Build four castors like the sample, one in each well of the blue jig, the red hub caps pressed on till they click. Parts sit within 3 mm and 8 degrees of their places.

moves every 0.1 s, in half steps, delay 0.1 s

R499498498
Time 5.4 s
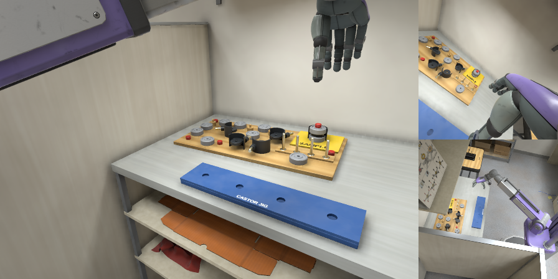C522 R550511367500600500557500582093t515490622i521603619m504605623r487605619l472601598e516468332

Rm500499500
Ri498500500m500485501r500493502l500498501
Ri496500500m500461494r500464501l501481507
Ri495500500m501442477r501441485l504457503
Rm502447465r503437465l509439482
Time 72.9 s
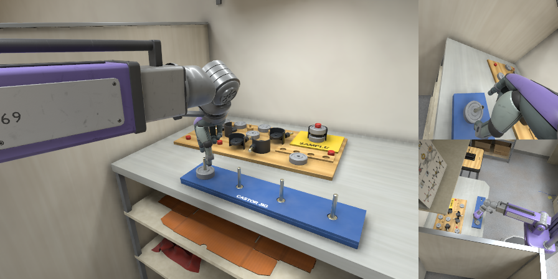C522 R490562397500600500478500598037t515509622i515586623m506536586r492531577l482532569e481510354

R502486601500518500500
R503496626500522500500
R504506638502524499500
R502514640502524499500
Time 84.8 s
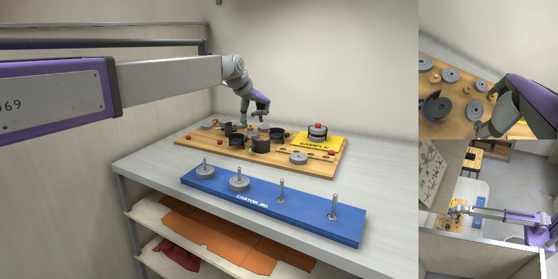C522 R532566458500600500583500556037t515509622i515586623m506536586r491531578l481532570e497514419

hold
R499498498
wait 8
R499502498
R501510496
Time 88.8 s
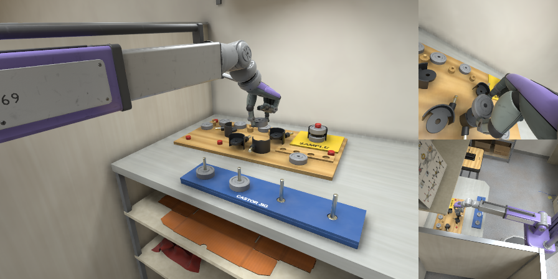C522 R534556428500600501583500556022t514515622i514573623m507532572r492528566l483530558e497506394

R508498365
R509498365
R508498365
R508498365
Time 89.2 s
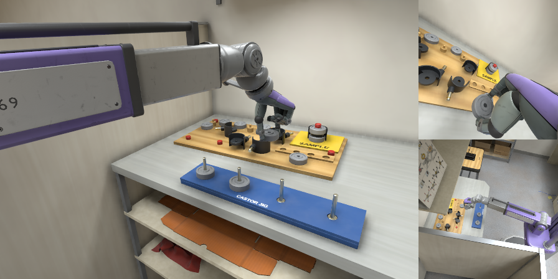C522 R536556398500600501583500556022t514515622i514573623m507533570r492529564l483531556e496506362

R508498365
R507498370
R507498380
R506500399
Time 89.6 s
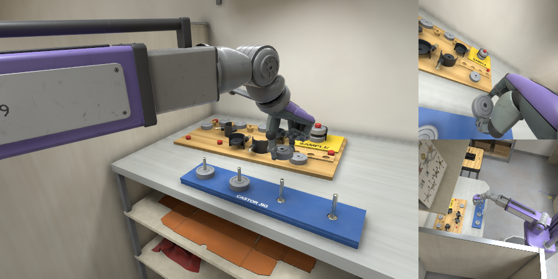C522 R537556372500600501583500556022t514515622i514573623m507533570r492529564l483531556e495506339

R504500422
R503498449
R501498473
R501498487
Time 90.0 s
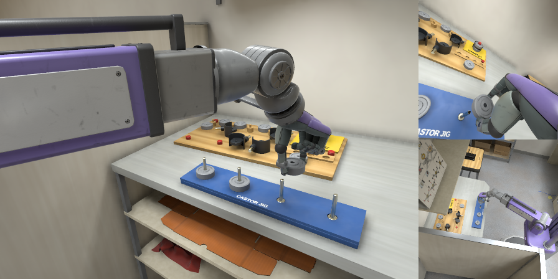C522 R538556360500600501583500556022t514515622i514573623m507533570r492529564l483531556e495506330

hold
hold
hold
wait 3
R491506505
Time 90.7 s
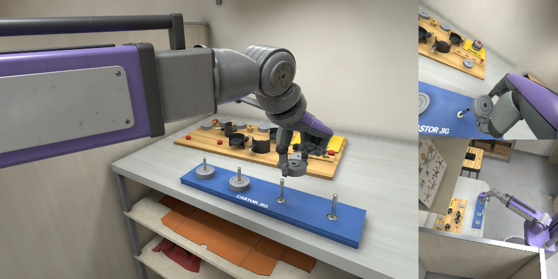C522 R538556359500600500583500556022t514515622i514573623m507533570r492529564l483531556e495506329

R483514507
R478520510
R478520510
R483516507
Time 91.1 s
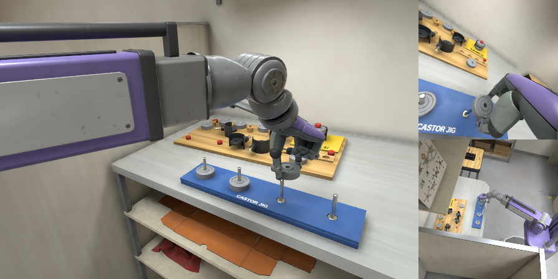C522 R535560361500600500583500556022t514515622i514573623m507533570r492529564l483531556e492508330

R490510503
R498506501
R500506500
R499506498t501523495
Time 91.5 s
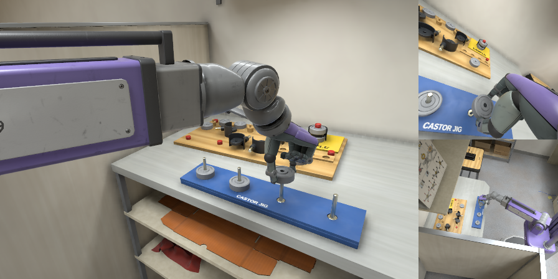C522 R533562362500600500583500556022t514515622i514573623m507533570r492529564l483531556e490510331

R499506498
R499504498
hold
hold
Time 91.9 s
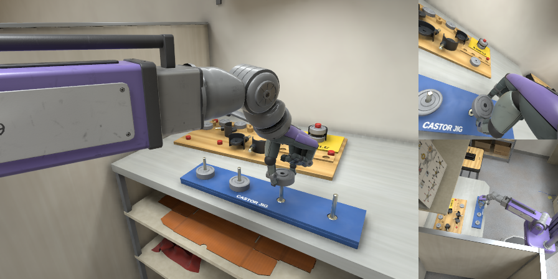C522 R533563362500600500583500556022t514515622i514573623m507533570r492529564l483531556e490511331

hold
R500502500
R500506500
R499516498
R499526498
R499534498
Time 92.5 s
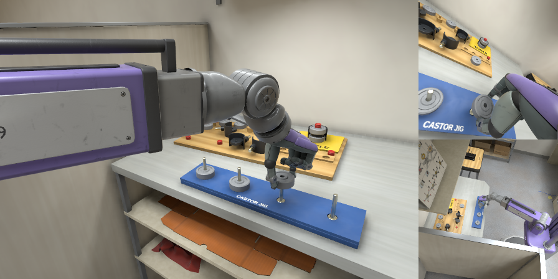C522 R533567362500600500583500556022t514515622i514573623m507533570r492529564l483531556e490514331

R500538500
R498538501
R498532501t501518496i503483497
R499522498t500506499i501494499r500500499
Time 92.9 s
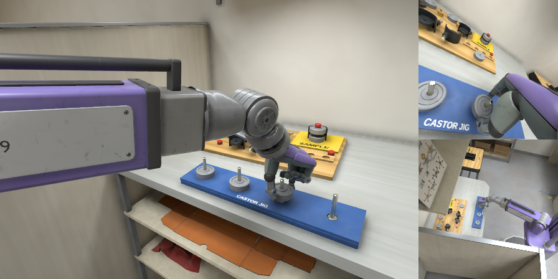C522 R533574362500600500583500556022t514515622i514573623m507533570r492529564l483531556e490520331

R499510498t500499500i500501500r500500501
R499504498r499500500
Rt500499500r500500499
Rt500499500i499500500r500500499
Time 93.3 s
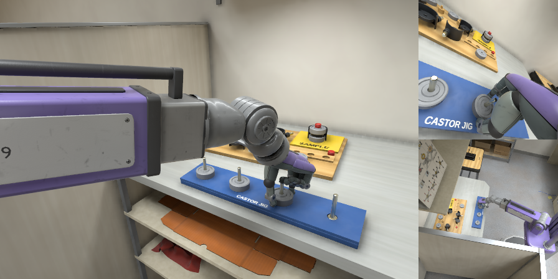C522 R533576362500600500583500556025t514514622i514575623m507533570r492529565l484531556e490522331

Rt500497500i500502500
Rt501493500i500509500m500500504r500500503l500499503
Rt501493500i501511500m500501505r499501507l499500505
Rt501496500i501508500m499502511r499501505l499501510
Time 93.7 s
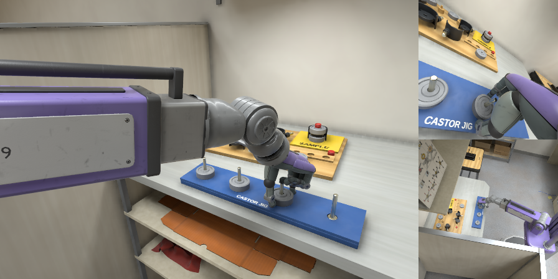C522 R533576362500600500583500556032t514509622i514580623m507533572r493529566l483531558e490522331

R500496500t501501500m499502511r499500503l499501506
R500480500m499503510r500501503
R501460502499502498500m500501505r500501503l500501502
R505438509499506498500m500501503r500501503l500501502
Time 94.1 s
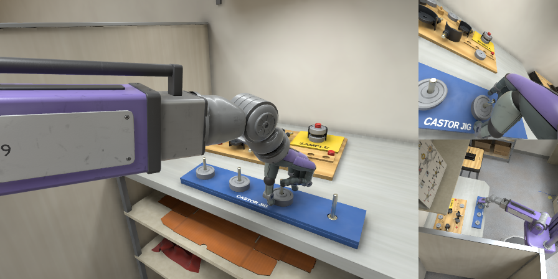C522 R533572362500600500583500556037t515509622i515586623m506536584r492530573l482532565e490519331

R513426524500510500500m500501502r500501503l500501502
R530440556501524502500m500501502r499501504l500500505
R547462589500540500500
R560486614500550500500
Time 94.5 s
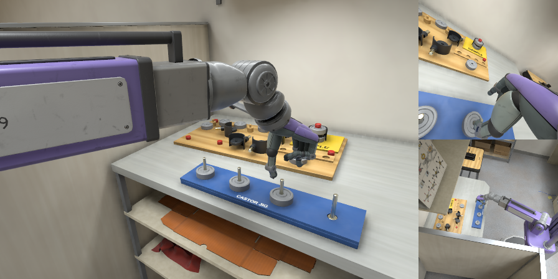C522 R539561372499600500591501541037t515509622i515586623m506536586r491531577l482532569e494510344

R564498624500554500500
R564512624499554498500
R559518613501552498500
R547524591501542498500
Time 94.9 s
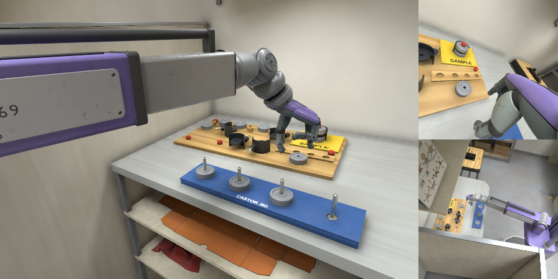C522 R551562397500600500600500505037t515509622i515586623m506536587r491531578l482532570e505511375

R535522567502532499500
R521516540500518500500
R509508518500510500500
R503502503
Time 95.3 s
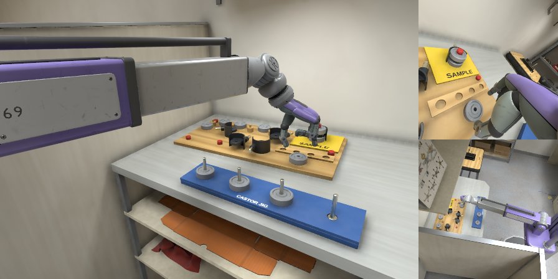C522 R557566406500600500600500490037t515509622i515586623m506536587r491531578l482532570e510514387

hold
hold
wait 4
R498502499
R498508499
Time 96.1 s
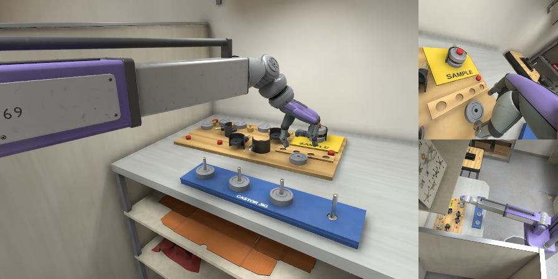C522 R557566407500600500599500489037t515509622i515586623m506536587r491531578l482532570e511515389

R498522499
R497534497
R497540497
R499538498t500501500i500498500
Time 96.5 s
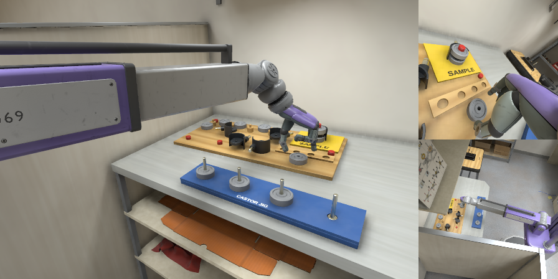C522 R556572407500600500599500489037t515509622i515586623m506536587r491531578l482532570e510520388

R499528498t500504500i500494500
R499514498i500496500
R499504498i500494500
Ri500493500
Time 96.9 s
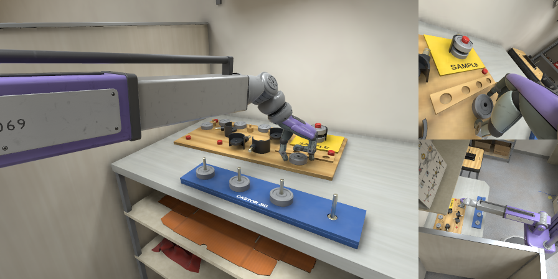C522 R556577407500600500599500489031t515512622i515581623m506536587r491531578l482532570e511524389

Rt500501500
Rt500502500i500494500
Rt500504500
Rt500503500i500498500
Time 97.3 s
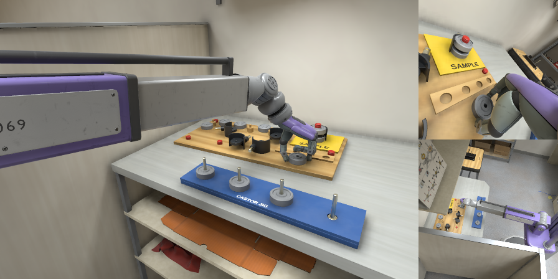C522 R556577407500600500599500489027t515514622i515575623m506536587r491531578l482532570e511524389

Rt501511498i501490499m500499497r501499497l501500499
Rt501519496i502482497m500498496r501499496l502499496
Rt501521495i502479496m500498496
Rt501522495i502477496m500498496r500499496l502499496
Rm500498496r500499496l501499496
R499490498m500498496r500499496
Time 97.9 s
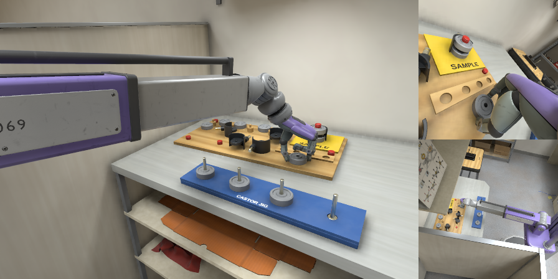C522 R556577407500600500599500489023t515516622i515574623m507534581r492530574l484530564e511524389

R499478498m500499496r500499496l501499496
R499454488502492499500m500499496r500499496l501500497
R500426469502482499500m500499496r500499496l501500497
R500414440500464500500m500499496r500499496
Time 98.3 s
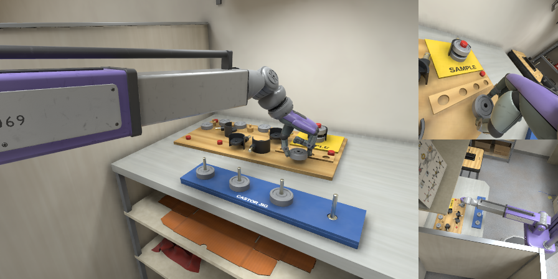C522 R556569404500600500600500495022t515516622i515574623m507532576r492529569l484530560e510517384

R501420413500446500500m500499496r500499496l500501498
R502442392500432500500
R502466384500428500500m500500497r500500497
R503484379499424498500
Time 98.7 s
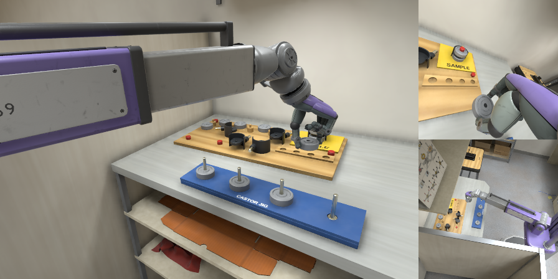C522 R557557385500600500593500537022t515516622i515574623m507531573r492528566l484531558e512506357

R502494377502424499500
R503498385500428500500m500501498r500500497l500500499
R503500396500432500500
R502500415500444500500
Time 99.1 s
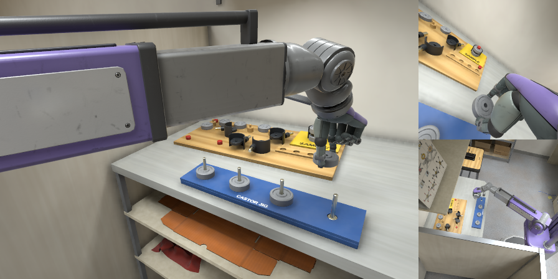C522 R557556362501600500564499577022t515516622i515574623m507532570r492528565l483531556e519506329

R501500434500456500500
R499500457498472501500
R500500475499484502500
hold
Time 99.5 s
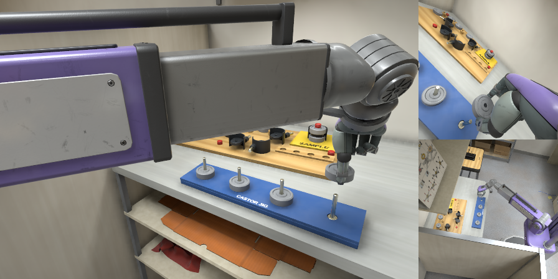C522 R557556352501600500545499589022t515516622i515574623m507533570r492528564l483531556e523506319

hold
R499498498
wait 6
R494506491
R488514485
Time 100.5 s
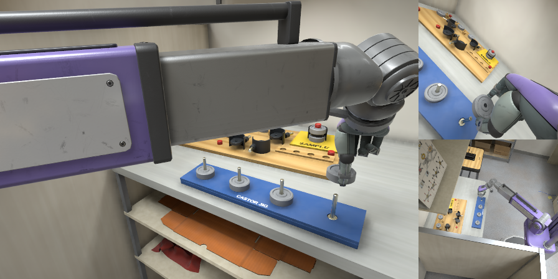C522 R557556351500600500544500590022t515516622i515574623m507533570r492528564l483531556e524506317

R484518479
R484518479
R488516485
R494512491
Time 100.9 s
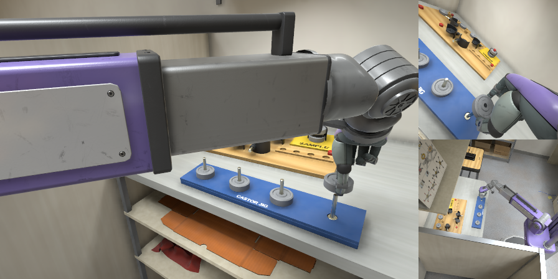C522 R555560348500600500544500590022t515516622i515574623m507533570r492528564l483531556e522509315

R497508497
R499506498t500522495i503477495r499501498
R500506500
R500506500
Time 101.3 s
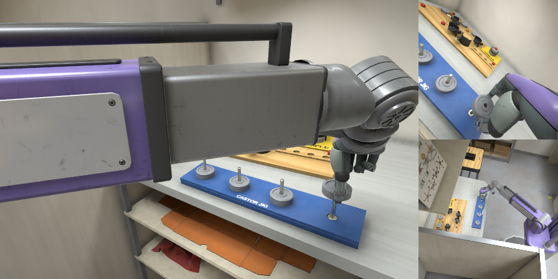C522 R554562347500600500544500590022t515516622i515573623m507533570r492528564l483531556e521511314

hold
hold
hold
R498502501
R498506501
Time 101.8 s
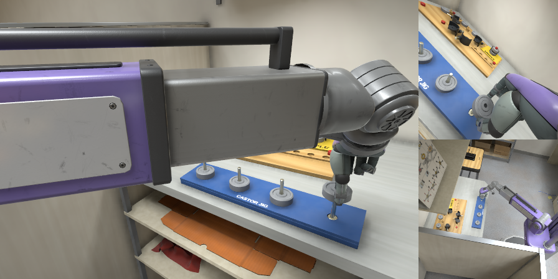C522 R554563347500600500544500590022t514516622i515573623m507533570r492529564l483531556e521512314

R498516499
R499524498
R499534498
R500540500
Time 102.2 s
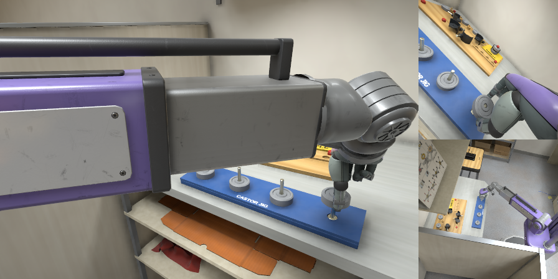C522 R554568347500600500544500590022t514516622i515573623m507533570r492529564l483531556e521516314

R498538501
R498532501t501517497i502483498r500500499
R499520498t501506499i501494499r500500499
R499512498t500499500i500500499r499500500
